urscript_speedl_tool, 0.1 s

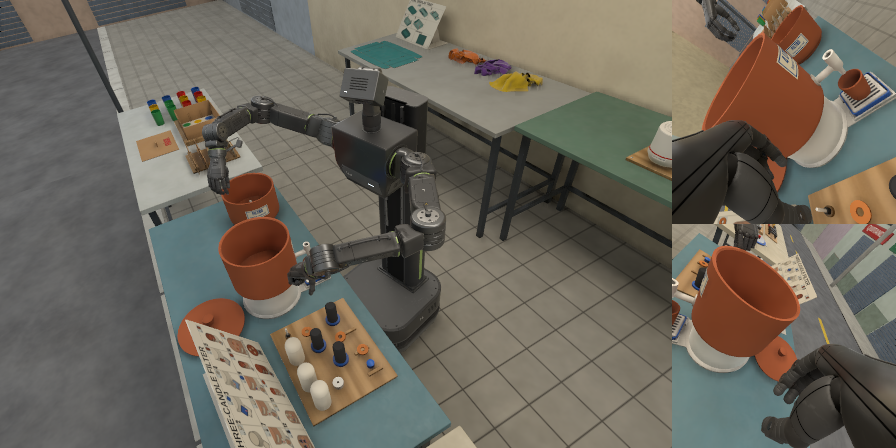R -492 822 1168, 0 100 1, -3 1 -100, 23, tips 13 22 105, 18 57 105, 3 57 105, -10 57 103, -23 59 92. L -196 917 762, -14 99 -10, 71 3 -70, 28, tips 12 -11 105, 12 -68 105, 6 -36 62, -8 -34 56, -18 -33 50. Base. Camera 1858, -7 66 75, 99 11 0

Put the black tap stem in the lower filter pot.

speedl(in_tool([0.000, 0.000, 0.000, 0.00, 0.00, 0.00]), a=5) # right
rq_move(183) # right
set_thumb([0.000, 0.000, 0.000]) # right
set_index([0.000, 0.000, 0.000]) # right
set_middle([0.000, 0.000, 0.000]) # right
set_ring([0.000, 0.000, 0.000]) # right
set_little([0.000, 0.000, 0.000]) # right
speedl(in_tool([-0.096, -0.077, 0.210, -0.06, 0.27, -0.61]), a=5) # left
rq_move(211) # left
set_thumb([0.000, -0.015, 0.001]) # left
set_index([-0.001, 0.030, 0.002]) # left
set_middle([0.000, 0.000, 0.000]) # left
set_ring([0.000, 0.000, 0.000]) # left
set_little([0.000, 0.000, 0.000]) # left
set_base([0.000, 0.000, 0.00])
